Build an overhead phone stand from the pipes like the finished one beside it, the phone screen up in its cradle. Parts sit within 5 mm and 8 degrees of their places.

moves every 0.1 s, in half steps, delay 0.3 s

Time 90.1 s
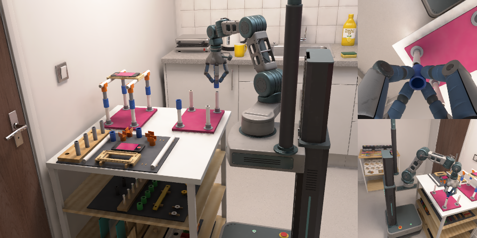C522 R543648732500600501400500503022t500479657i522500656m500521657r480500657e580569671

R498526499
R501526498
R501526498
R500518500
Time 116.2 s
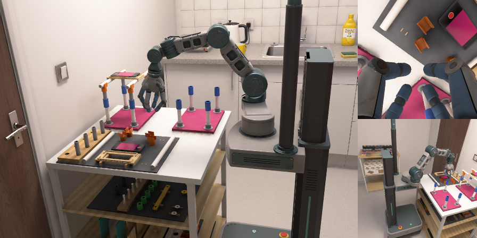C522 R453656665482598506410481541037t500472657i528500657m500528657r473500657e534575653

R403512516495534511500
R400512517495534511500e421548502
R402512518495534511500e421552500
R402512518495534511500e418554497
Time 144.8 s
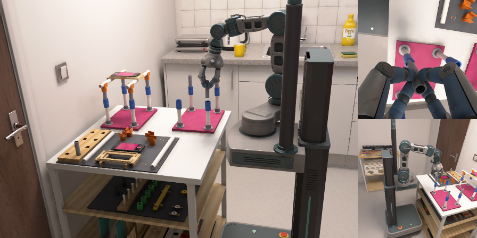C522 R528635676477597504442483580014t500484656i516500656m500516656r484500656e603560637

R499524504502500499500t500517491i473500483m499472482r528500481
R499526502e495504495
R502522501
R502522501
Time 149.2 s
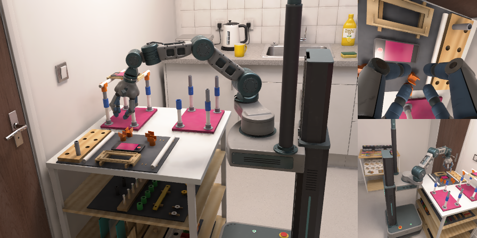C522 R422652634467595503439477575036t500472657i528500657m500528657r472500657e515585640

R399522461500498506500e409556462
R399522461
R404522465501498504500
R414526467501498504500
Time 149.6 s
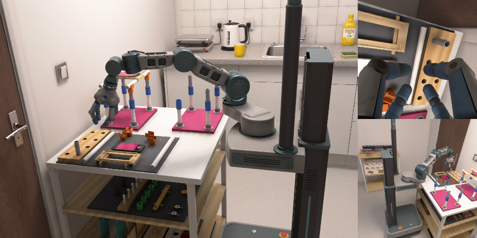C522 R401657625465594502438475575036t500472657i528500657m500528657r472500657e494596632

R438526478
R463524490501500504500
R484514500
hold
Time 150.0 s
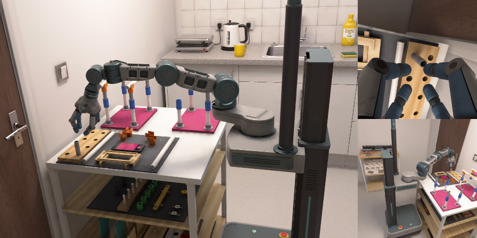C522 R383662617464593502438475574036t500472657i528500657m500528657r472500657e478606622

hold
hold
hold
hold
hold
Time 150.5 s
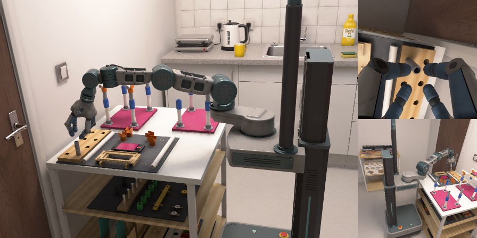C522 R381664617463593502438473574036t500472657i528500657m500528657r472500657e477608621

R499498502
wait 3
R493516502
R487534503
R482552504
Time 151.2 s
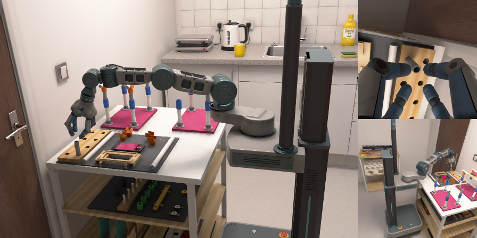C522 R381664617463593502438473574036t500472657i528500657m500528657r472500657e477608621

R485560502t500505500i495500500m500494500r505500500
R491554502t500511500i489500500m500489500r511500500
R496540501t500504501i497500500m500497500r503500500
R499522502t500505498i490500496m500490496r510500496
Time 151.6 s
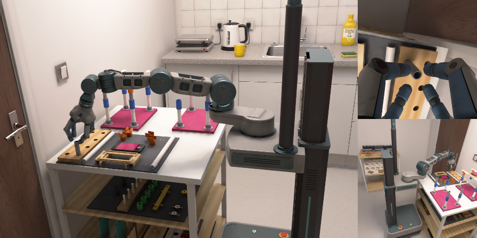C522 R378673618463593502438474574035t500473657i527500657m500527657r473500657e474613621

Rt500504500i496500500m500496500r504500500
Rt500508497i489500496m500489496r511500496
Rt500515493i479500489m500479489r521500489
Rt500520488i470500480m500470480r530500480
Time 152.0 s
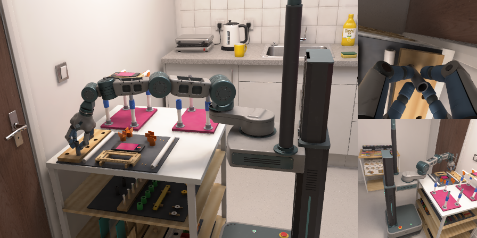C522 R377679618463593502438473574019t500481657i519500656m500518656r482500656e473615621

Rt500517490i473500483m500473482r527500483
R498496499t500516491i475500484m500474483r525500484
R498482499i474500484e500502500
R503464503i474500483m500473482r526500483
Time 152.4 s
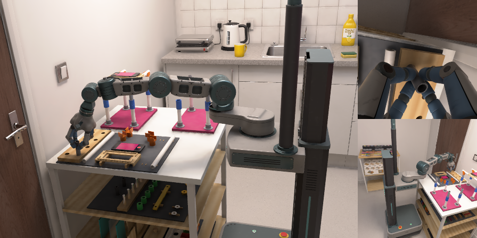C522 R377679618463593502438474574014t500484656i517500656m500517656r484500656e474615621

R521456514t500516491
R544458528500500500500
R569462543501500498500
R586464551499500496500t500517490i473500483m500473482r527500482
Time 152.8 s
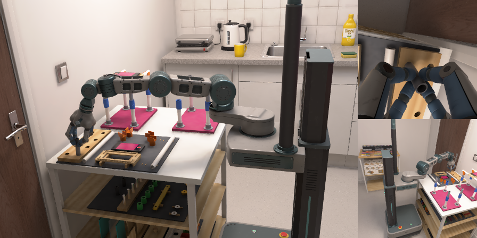C522 R379673619463593502438473574014t500483656i516500656m500516656r484500656e475613623

R592466553
R594468553499498496500
R594468553
R593466555499500496500r528500482e584456543
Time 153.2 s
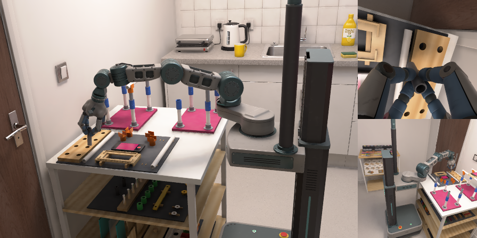C522 R395665629464593503438474574014t500483656i516500656m500516656r484500656e491602634

R593466555500500494500i473500482e583460538
R591468555500500494500e578462535
R591468555499500496500
R593468555499500496500
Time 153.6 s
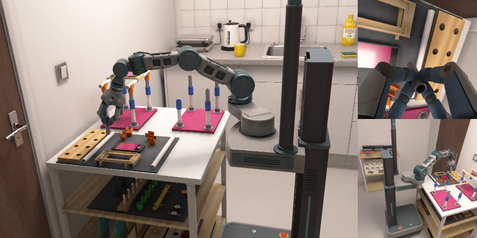C522 R415659641466594502437475574014t500483656i516500656m500516656r484500656e509592643

R593466555499500496500
R591466555500500494500
R591468555
R591468555499500496500
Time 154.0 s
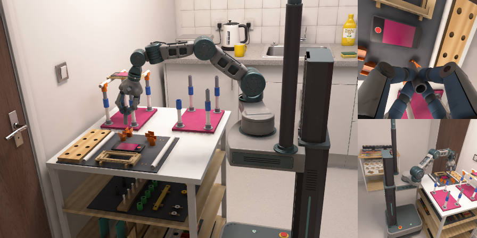C522 R435651653468595502437476574014t500483656i516500656m500516656r484500656e527583649

R593468555499500496500
R593466555499500496500e575478513
R591466557499500496500
R591466557499500496500
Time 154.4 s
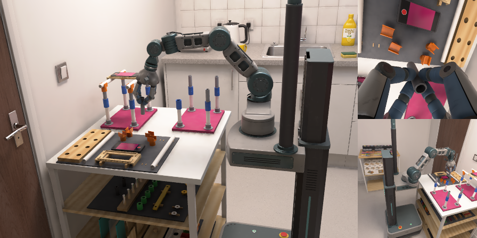C522 R454645665470595502436478574014t500483656i516500656m500516656r484500656e545575653

R591470555500500494500
R591472555
R588474552499500496500
R581480548
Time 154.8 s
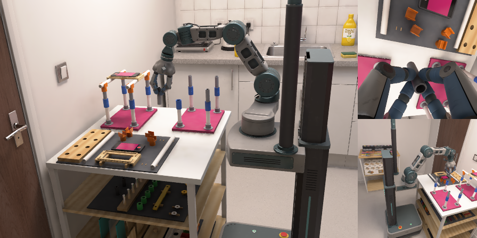C522 R474638677472596502436480574014t500483656i516500656m500516656r484500656e561570655

R557494536
R534506521499500498500
R514508510
hold
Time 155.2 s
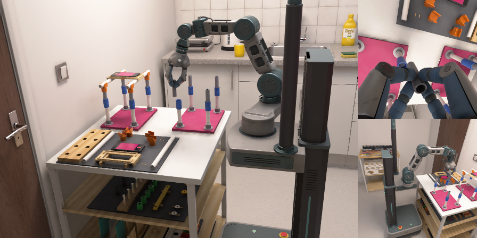C522 R490634687474596502435481574014t500483656i516500656m500516656r484500656e572567656

R500500500501500498500
hold
hold
R500500500
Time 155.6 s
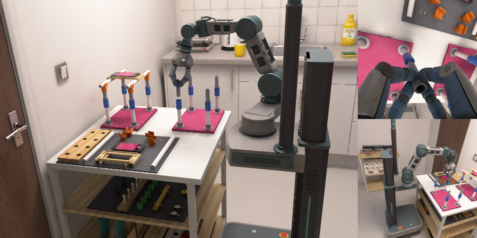C522 R492635688475597501435482574014t500483656i516500656m500516656r484500656e573567656

Rm500472481r528501480
R500506500
R498516499502500501500
R500524500
R500524500502500501500
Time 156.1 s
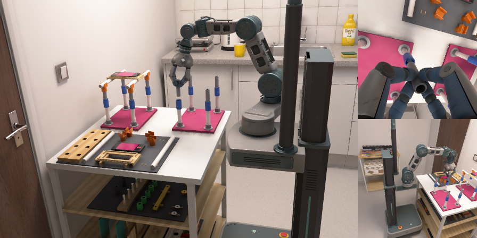C522 R492635688475597502435482574014t500483656i516500656m500516656r484500656e573567656

R500522500
R500524500
R500526500
R500526500e498508499
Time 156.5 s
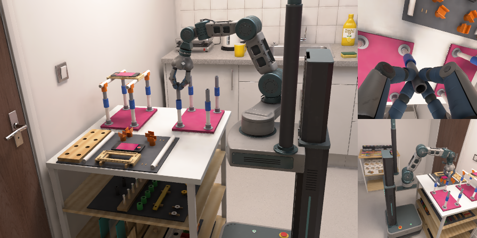C522 R492640688475597503435481574014t500483656i516500656m500516656r484500656e572567656

R500520500e501508498
Re501508498
hold
Ri472501481m499471480r529501480
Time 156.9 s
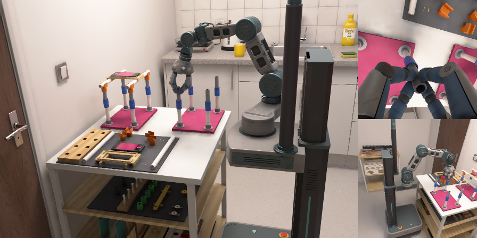C522 R492645688475597503435481574014t500483656i516500656m500516656r484500656e572569656

hold
Rt500509496i485500492m500485492r516500492
Rt500501500i501500500m500501500r499500500
R500500500t500498500i502500500m500502500r498500500
Rt500496500i504500500m500504500r496500500
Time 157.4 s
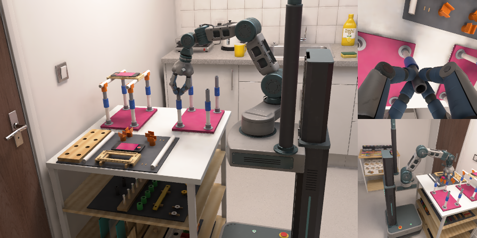C522 R492646688475597503435481574014t500483656i516500656m500516656r484500656e572569655

R498498499t500489500i511500500m500511500r489500500
R498496499t500487501i513500501m500513501r488500501
R500484500t500491501i510500501m500510501
R500468500
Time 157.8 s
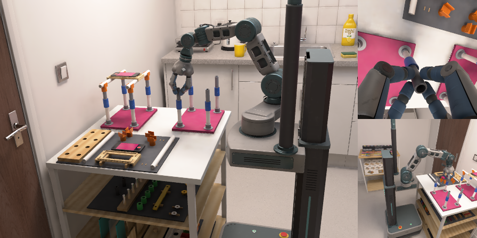C522 R492646688475597503435481574021t500480656i520500656m500520656r480500656e572569655

R490450491501498498500t500497500i503500500m500504500r496500500
R471436476501496496500i502500500r497500500
R449446458502492492500t500498500m500502500
R430474443501486488500
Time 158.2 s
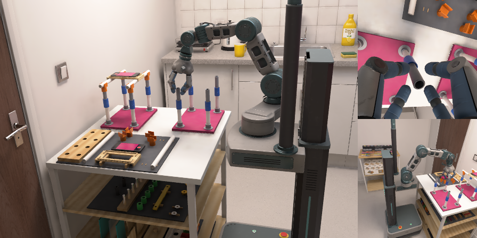C522 R492641688475597503435481574043t500469657i531500657m500531657r469500657e572568655

R424512437502484486500
R427550440502484486500
R436574446501484488500
R442586452501484488500e423538492
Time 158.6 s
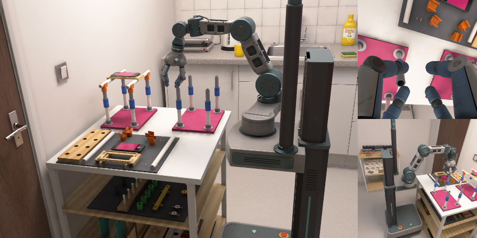C522 R480632678481598502428485568048t500467657i533500657m500533657r467500657e559569656

R446592455501484490500e428546492
R448594455501486490500e426544491
R451592458501486490500e424542490
R452588463500488492500e430546490
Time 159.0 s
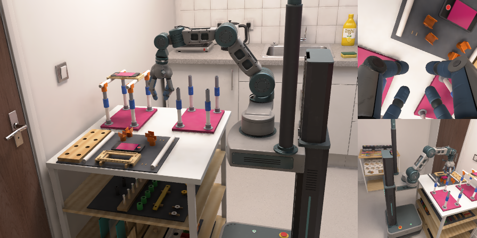C522 R467648667491600501420492559048t500467657i533500657m500533657r467500657e542577654

R461574467500490494500e442540491
R473552476499492496500
R483530487499494498500
hold
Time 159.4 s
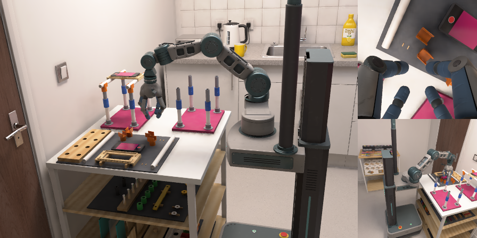C522 R457667658498600501414498551048t500467657i533500657m500533657r467500657e527586652

hold
hold
hold
R500514500500504500500
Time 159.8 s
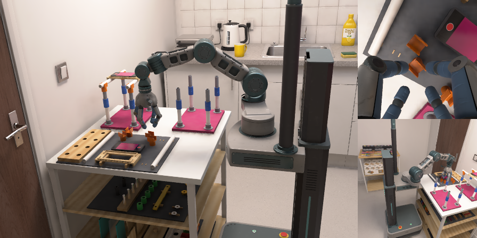C522 R454673655500600500412500548048t500467657i533500657m500533657r467500657e523589652

R502528501500506500500
R501544502500508500500
R501550502500508500500t500505500i495500500m500495500r505500500
R502546501500506500500t500511500i489500500m500489500r511500500
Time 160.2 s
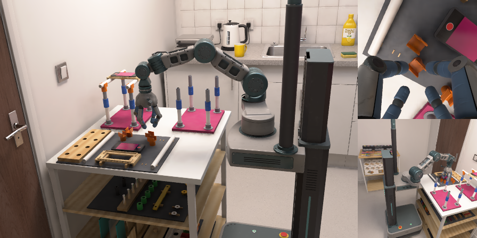C522 R454675655500600500413500550048t500467657i533500657m500533657r467500657e523590652

R500532500t500511500m500489500r511500500
R500516500t500501500i498500500m500498500r502500500
Rt500505498i492500497m500492497r508500497
R500500500t500502499i498500499m500498499r502500499
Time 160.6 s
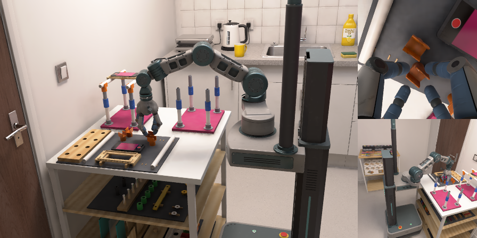C522 R455684656501600500416500554034t500474657i527500657m500527657r473500657e521593652

Rt500507498i491500497m500491497r509500497
Rt500509497i486500494m500487495r514500494
Rt500509496i484500492m500486493r517500492
Rm500490495
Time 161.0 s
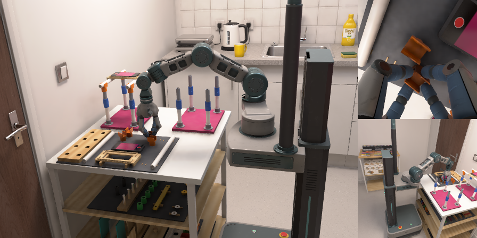C522 R454686656500600500416500554023t500479656i522500656m500521656r477500656e521593652

Ri485500493m500496498
R500496500
R500482500
R501466504500502500500
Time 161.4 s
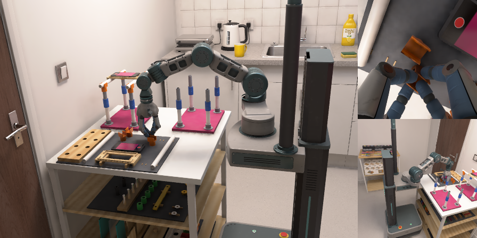C522 R454686656500600500416500554001t500488652i521500656m500508650r479500656e521593652

R507454529502512501500
R512450557502520501500e523486523
R518452581500526500500e524492533
R521456592500526500500
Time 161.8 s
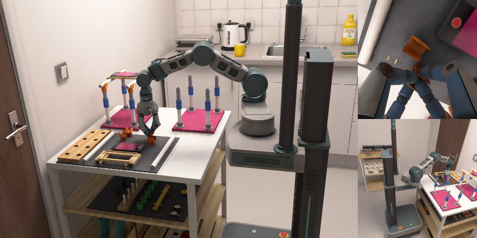C522 R455681657500600500416500555000t500488652i521500656m500507650r479500656e523590653

R522458597500526500500
R524460597500526500500
R529458596500528500500
R535458594500528500500e521496539
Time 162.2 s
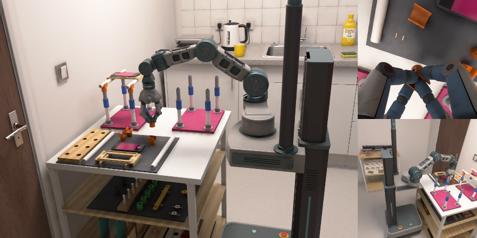C522 R458671674500600501428499569000t500488652i521500656m500507650r479500656e528588660

R545456588502528501500e529498532
R555456581502530499500e533490525
R564454571501530498500
R570454564500528500500
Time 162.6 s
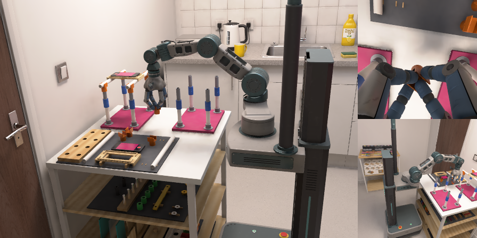C522 R465662694500600500443499582000t500488652i521500656m500507650r479500656e533587669

R581452554502528501500
R587452546502528501500
R590454536500528500500
R593456532500528500500
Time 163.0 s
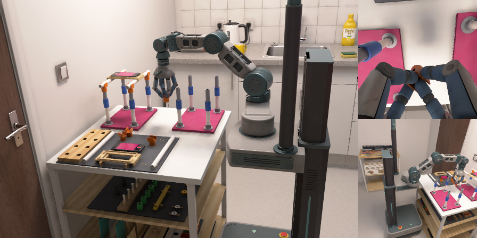C522 R479652710500600501462499593000t500488652i521500656m500507650r479500656e543582672

R594456529502526501500
R594456527504526501500
R594456527507526504500
R594456527513526507500
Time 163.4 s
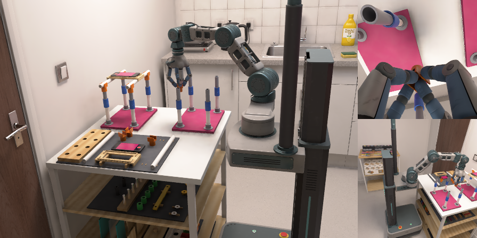C522 R498642718499600502482498598000t500488652i521500656m500507650r479500656e557575672

R597456525514526508500
R595456525513526505500
R586460527502524501500
R578468526491522496500
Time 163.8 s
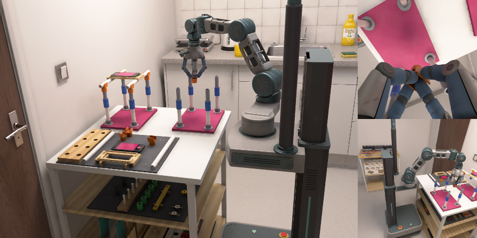C522 R518633724495599509502491600000t500488652i521500656m500507650r479500656e573569665

R568474526483520494500
R559482520483518494500
R544494514488514497500
R529508508494512498500
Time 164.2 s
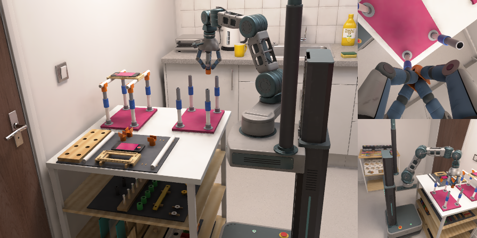C522 R537625730497600509519492598000t500488652i521500656m500507650r479500656e578567666

R518510503
hold
hold
hold
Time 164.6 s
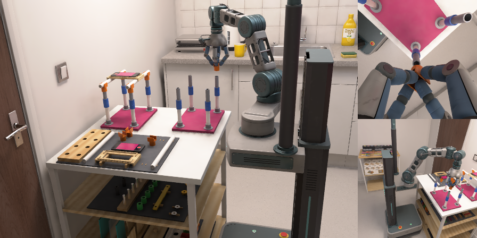C522 R546623732499600502529498596000t500488652i521500656m500507650r479500656e579568669

hold
R494512498498500499500
R488524497496502499500
R492528498
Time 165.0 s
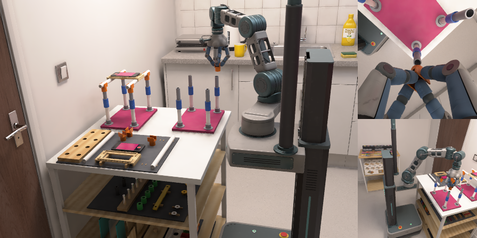C522 R546624732499600502529498596000t500488652i521500656m500507650r479500656e579568668

R496526499498500499500
R500524500
R500526500
R500528500
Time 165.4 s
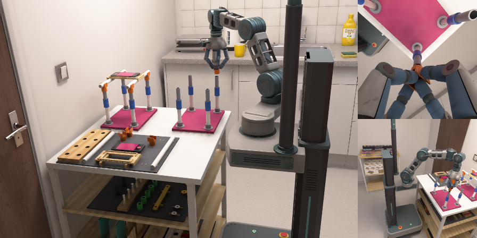C522 R544629732500600500530500595000t500488652i521500656m500507650r479500656e579572670

R500528500
R498518499
hold
R500500500
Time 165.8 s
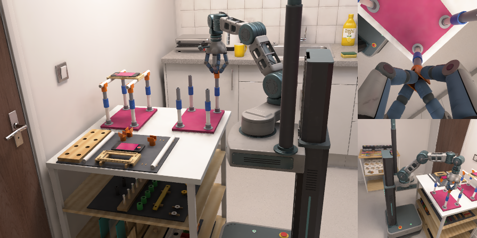C522 R544634732500600500530500596000t500488652i521500656m500507650r479500656e579578671

hold
hold
hold
R500498500t500498501i487500494m500503501r513500494
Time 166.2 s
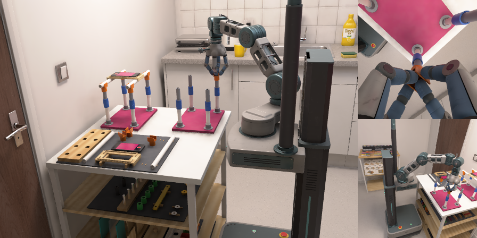C522 R544636732500600500530500596000t500488652i521500656m500507650r479500656e580579671

Rt500489504i498500498m500513505r502500498
R500498500t500480505i510500501m500524507r490500501
R500496500t500479504i514500501m500525506r486500501
R500496500i514500502r486500502
R500494500i508500501r492500501
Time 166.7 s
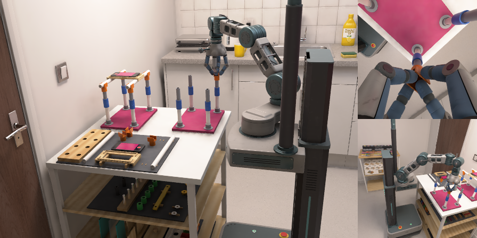C522 R544636732500600500530500596013t500482655i522500656m500514653r478500656e580579671

R501480498502500501500i503500500
R497464495506500502500t500501500i499500500m500499500r501500500
R481460478512502503500t500504499i493500498m500494498r507500498
R463466461517502506500t500501500i499500500m500499500r501500500e502478453
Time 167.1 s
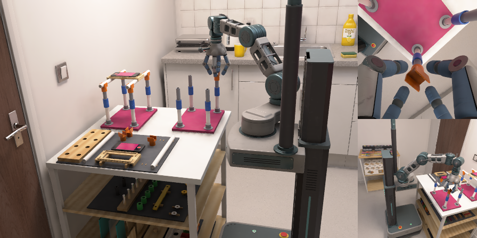C522 R544635732500600500530500596052t500464657i536500658m500535657r465500658e580577671

R457478452521502507500t500504499i493500498m500494498r507500498
R454488447523502508500t500500501i501500501m500501501r498500501
R442492437514502508500
R428496427504500507500i503500501r497500501
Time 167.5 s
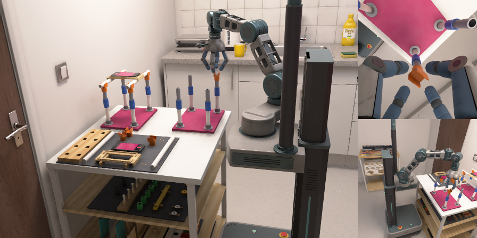C522 R539627727497599510531492595047t500467657i532500657m500532657r468500657e581572661

R421496424498500506500m500502501
R423496422497502505500e474506473
R423496422497502505500m500501500
R423498422497502505500
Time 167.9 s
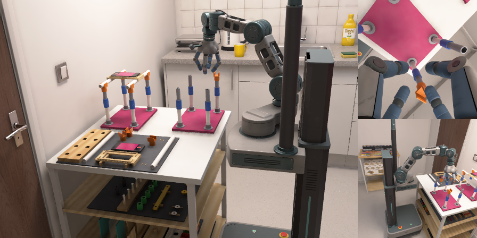C522 R526626713492598518532485594047t500467658i533500657m500532657r467500657e580571651

R423500424497502505500
R423502424495502505500
R423506422493500502500
R425514425491500502500
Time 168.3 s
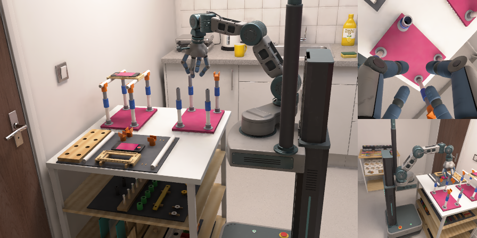C522 R509625696488598516534488593048t500467658i533500657m500533657r467500657e574572647

R424522426490502499500
R427530425489502495500
R426538429488502491500
R429546432487502486500
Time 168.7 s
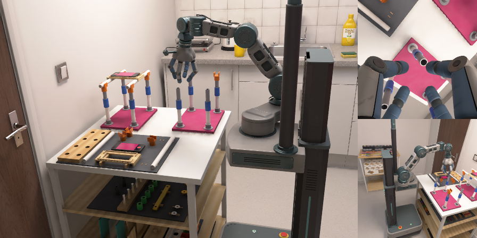C522 R493628679487598511535494593048t500467658i533500657m500534657r467500657e564575645

R432554435489502487500
R434560437491502487500
R439566439496502493500
R440572443499502498500
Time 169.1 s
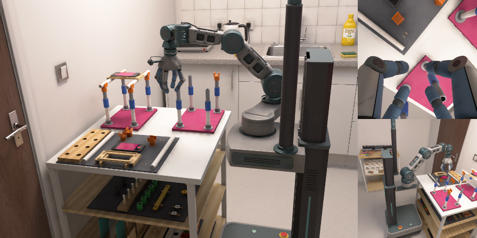C522 R479636664495600503537499593048t500467658i533500657m500534657r467500657e546582646

R446576445
R451582450499502502500
R463586461
R476582475499502502500
